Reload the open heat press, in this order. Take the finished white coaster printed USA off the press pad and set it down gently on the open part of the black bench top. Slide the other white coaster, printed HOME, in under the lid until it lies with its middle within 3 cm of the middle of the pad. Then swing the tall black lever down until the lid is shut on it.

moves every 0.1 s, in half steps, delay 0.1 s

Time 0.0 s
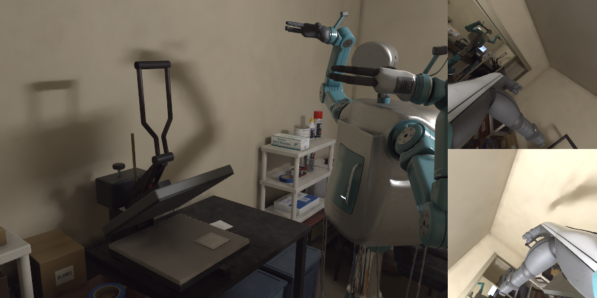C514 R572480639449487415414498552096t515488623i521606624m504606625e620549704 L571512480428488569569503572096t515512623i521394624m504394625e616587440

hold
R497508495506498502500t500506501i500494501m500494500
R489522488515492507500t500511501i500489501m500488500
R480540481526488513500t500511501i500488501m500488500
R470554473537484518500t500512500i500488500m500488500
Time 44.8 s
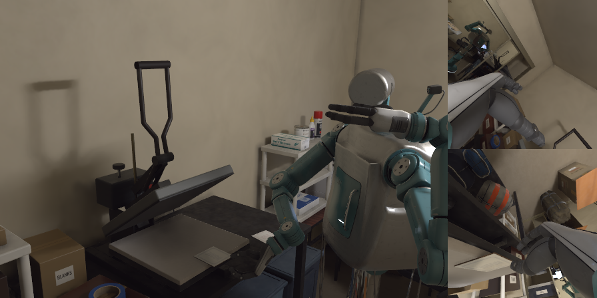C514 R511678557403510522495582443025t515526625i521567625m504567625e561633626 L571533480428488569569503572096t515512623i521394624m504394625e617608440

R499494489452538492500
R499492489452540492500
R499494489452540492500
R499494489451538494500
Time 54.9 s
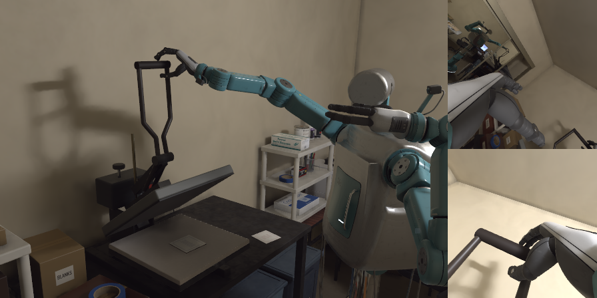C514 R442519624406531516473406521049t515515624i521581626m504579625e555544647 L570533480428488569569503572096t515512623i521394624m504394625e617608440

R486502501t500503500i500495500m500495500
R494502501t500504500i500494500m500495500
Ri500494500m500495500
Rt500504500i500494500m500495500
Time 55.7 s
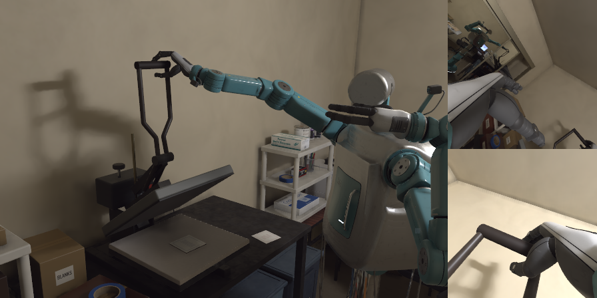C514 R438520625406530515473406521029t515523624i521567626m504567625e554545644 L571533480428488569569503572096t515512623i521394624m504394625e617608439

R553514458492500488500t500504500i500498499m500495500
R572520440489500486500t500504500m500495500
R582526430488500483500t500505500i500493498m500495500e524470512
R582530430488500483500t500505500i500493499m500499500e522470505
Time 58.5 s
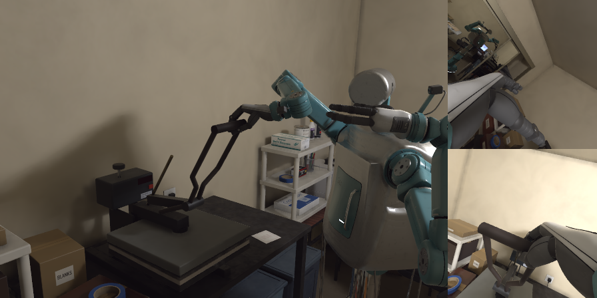C514 R510567567438578490431452555000t515550620i521560623m504552622e559535630 L571533480428488569569503572096t515512623i521394624m504394625e617608440

R504496498495500496500e513486497
R503496497495500496500e511488499
Rt503518491e506492499
R503494500i500488496m501497499
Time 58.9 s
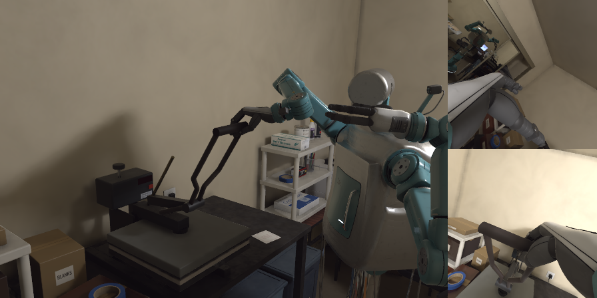C514 R511569566440579488430455556000t516552619i521561623m504552622e561533629 L570533480428488569569503572096t515512623i521394624m504394625e617608439

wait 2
Rt502514494i499491497m500498499
Rt500505498i500497499m500499499
Rt500500499i500501500m500501500
Rt500499499i500501500m500502500
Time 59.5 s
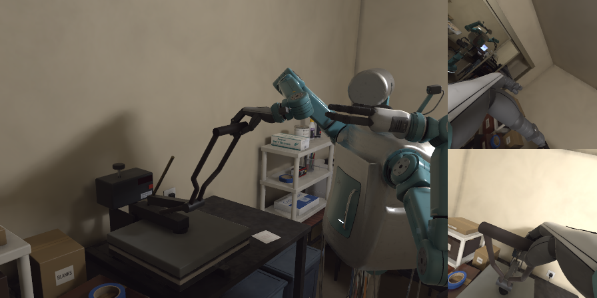C514 R511569566440579488430456556000t516551620i521562623m505552622e561533629 L570533480428488569569503572096t515512623i521394624m504394625e617608440

Rt500499500i500501500m500503500
Rt500498500i500502500m500503500
Rt499491501i500507501m500509501
Rt499476503i500516501m500510501
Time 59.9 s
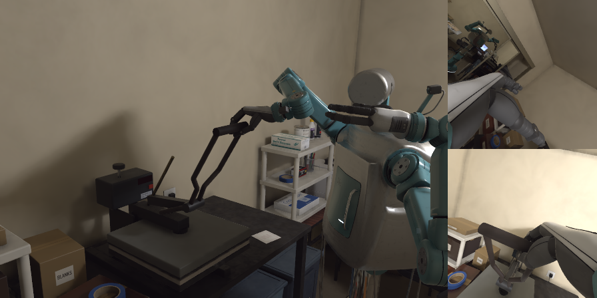C514 R511568566440579488430456556000t516548620i521564623m505554622e561533629 L570533480428488569569503572096t515512623i521394624m504394625e617608440

Rt499465503i500521502m500516502
Ri500520501m500520502
Rt500483501i500511501m500517502
Ri500503500
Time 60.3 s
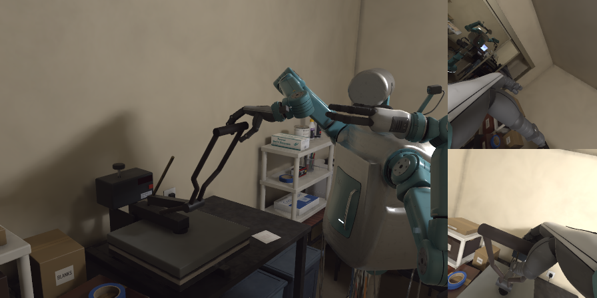C514 R511568566440579488430456556045t515518624i521585625m505571624e561533629 L571533480428488569569503572096t515512623i521394624m504394625e617608440

Ri500498500
Ri500496500m500502500
R502498501i500496500
R512484502i500495500
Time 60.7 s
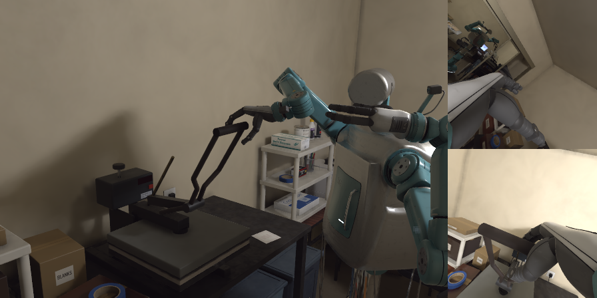C514 R511568566440579488430456556057t515512624i521586626m504581625e561533629 L571533480428488569569503572096t515512623i521394624m504394625e617608440

R523468503
R533458507e536464506
R536452509498502499500e544458510
R538446513495500493500e537468518
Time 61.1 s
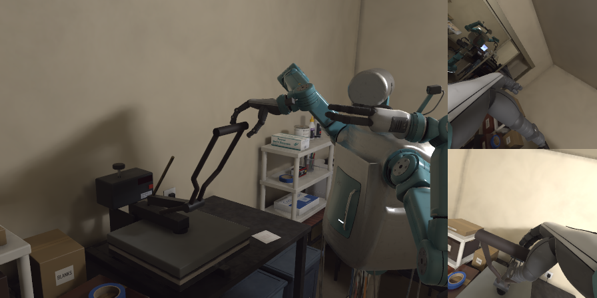C514 R516561567440579488430456556055t515512624i521582626m504582625e565529630 L570533480428488569569503572096t515512623i521394624m504394625e617608440

R539444516490500487500e537470527
R538440523485500480500e542470537
R540436527481500476500e534478541
R538440526481500476500e522490536
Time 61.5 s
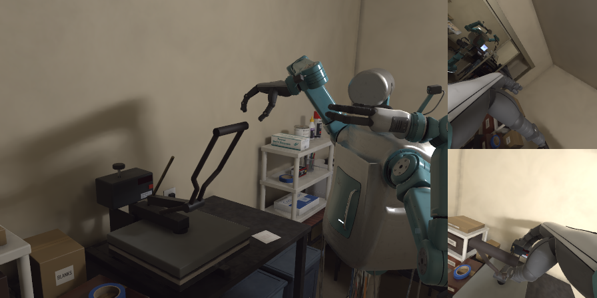C514 R525549571449584481426469560055t515512624i521582626m504582625e573522636 L570533480428488569569503572096t515512623i521394624m504394625e617608440

R531450522484500479500e516496528
R523462516487500481500
R517472511490500487500
R509484508495500493500
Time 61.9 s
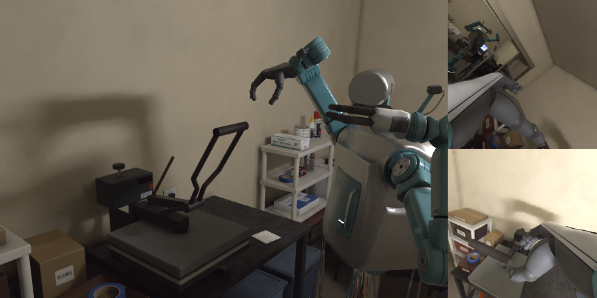C514 R532539574462588470423488562055t515512624i521582626m504582625e577520642 L571533480428488569569503572096t515512623i521394624m504394625e617608440

hold
hold
hold
hold
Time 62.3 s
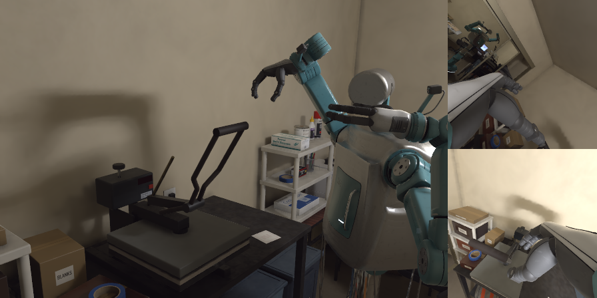C514 R533538575463588469423490562055t515512624i521582626m504582625e578520643 L571533480428488569569503572096t515512623i521394624m504394625e617608440

hold
hold
hold
hold
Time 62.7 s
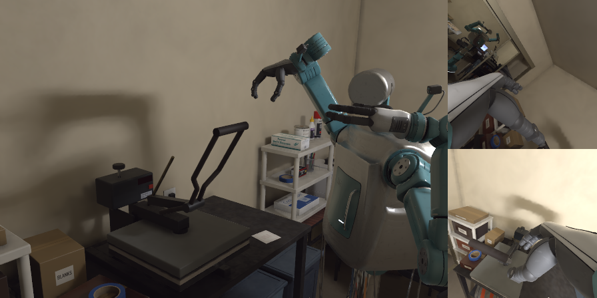C514 R533538575463588469423490562055t515512624i521582626m504582625e578520643 L571533480428488569569503572096t515512623i521394624m504394625e617608440

hold
hold
hold
hold
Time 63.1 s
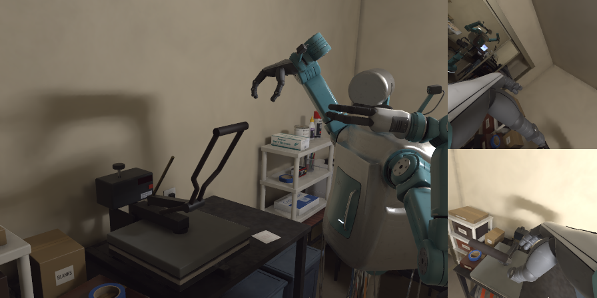C514 R533538575463588469423490562055t515512624i521582626m504582625e578520643 L571533480428488569569503572096t515512623i521394624m504394625e617608440

done
